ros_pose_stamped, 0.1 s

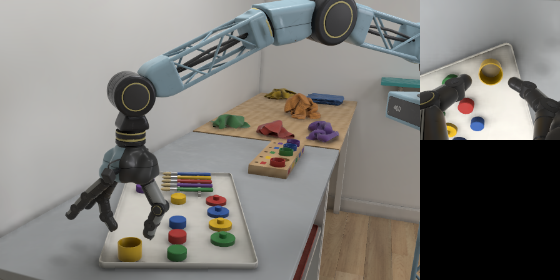R 948 257 79, 1 0 -100, 86 -51 1, 62, tips 0 -43 176, 30 124 157, 0 42 178, -30 125 157. Base. Camera 962 1182 510, -18 -95 -25, -98 18 4
pose: {position: {x: 0.9484, y: 0.2566, z: 0.0790}, orientation: {x: 0.868, y: 0.496, z: 0.003, w: 0.001}}
gripper: {position: 0.0618}
thumb: {thumb_x: 0.0000, thumb_y: -0.0433, thumb_z: 0.1756}
index: {index_x: 0.0303, index_y: 0.1244, index_z: 0.1570}
middle: {middle_x: 0.0000, middle_y: 0.0418, middle_z: 0.1781}
ring: {ring_x: -0.0303, ring_y: 0.1247, ring_z: 0.1569}
base: {forward: 0.0000, left: 0.0000, turn_left: 0.000}

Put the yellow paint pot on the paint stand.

pose: {position: {x: 0.9485, y: 0.2568, z: 0.0728}, orientation: {x: 0.866, y: 0.500, z: 0.003, w: 0.001}}
gripper: {position: 0.0623}
thumb: {thumb_x: 0.0000, thumb_y: -0.0434, thumb_z: 0.1757}
index: {index_x: 0.0303, index_y: 0.1245, index_z: 0.1569}
middle: {middle_x: 0.0000, middle_y: 0.0416, middle_z: 0.1781}
ring: {ring_x: -0.0303, ring_y: 0.1250, ring_z: 0.1572}
base: {forward: 0.0001, left: 0.0000, turn_left: 0.000}
